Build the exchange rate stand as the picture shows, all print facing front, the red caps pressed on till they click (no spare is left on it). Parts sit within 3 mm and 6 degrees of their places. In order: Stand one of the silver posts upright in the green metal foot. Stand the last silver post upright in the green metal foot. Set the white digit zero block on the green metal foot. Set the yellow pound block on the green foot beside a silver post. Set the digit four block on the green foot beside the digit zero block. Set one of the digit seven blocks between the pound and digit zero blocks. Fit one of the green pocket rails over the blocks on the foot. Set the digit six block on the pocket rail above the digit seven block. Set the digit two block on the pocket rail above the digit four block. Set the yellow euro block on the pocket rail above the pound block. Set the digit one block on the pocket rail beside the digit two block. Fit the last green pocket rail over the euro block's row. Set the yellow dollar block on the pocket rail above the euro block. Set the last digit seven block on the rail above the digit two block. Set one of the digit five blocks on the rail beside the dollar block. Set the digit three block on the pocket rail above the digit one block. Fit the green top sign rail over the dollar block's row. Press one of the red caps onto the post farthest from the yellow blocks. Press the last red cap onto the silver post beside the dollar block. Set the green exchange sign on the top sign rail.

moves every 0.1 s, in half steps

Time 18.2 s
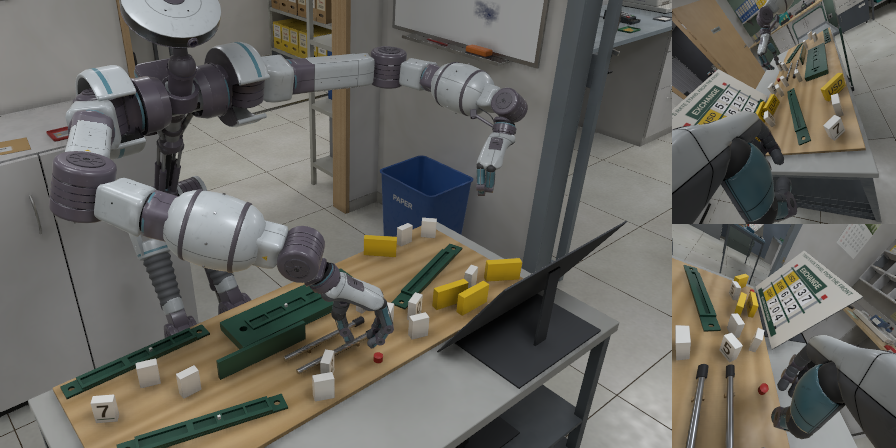C531 R515720507500600500600500503026t522535653i530582654m506582655e382639524 L610712653500600500539500592011t524464633i526420635m508446593e546651754

hold
R477494508500498500500 L484500478502500501500t500499500
R450486517500496500500 L467500453504498501500
R416478525500494500500e415470487 L444498421509496502500t500497499i500502499m500500499
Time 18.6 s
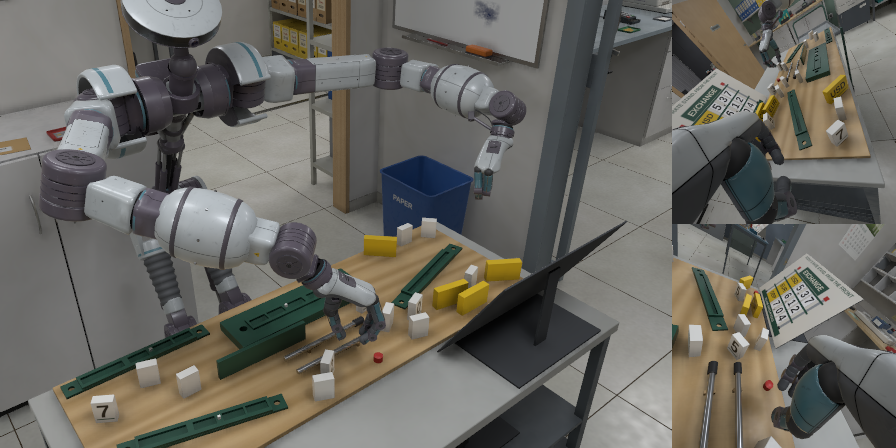C531 R510718510500600500600500504026t522535653i530582654m506582655e377638523 L606712648499600502538498593010t524463633i526420635m508446593e547651753

R394474531502492501500e397466488 L430494403510494503500t500499500i500501500m500501500
R380470537502490501500e382468491 L421496389511494506500t500499499i500502499m500500499
R377472541502490501500e376482495 L418500389511492506500t501496498i501505498m500500497
R377470541502490501500e374484501 L418498389509488504500t501492497i502508497m500501496e521502438
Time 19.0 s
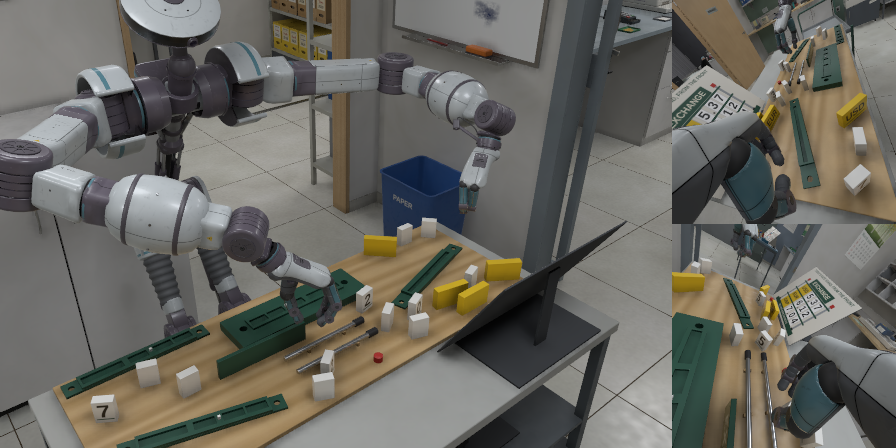C531 R489713516501600499600500510026t522535653i530582654m506581655e354631522 L592711629496599509534492594006t524461632i526423634m508446592e551652743

R376476542503490502500e377492508 L416502392509486504500t500501501i500499501m500500501e519504437
R376468539502488501500e376490515 L416496392506484505500e518496436
R374474541502488501500e377498521 L412502394505480506500m500499503
R374476541503490502500e376504525 L411502396502476507500
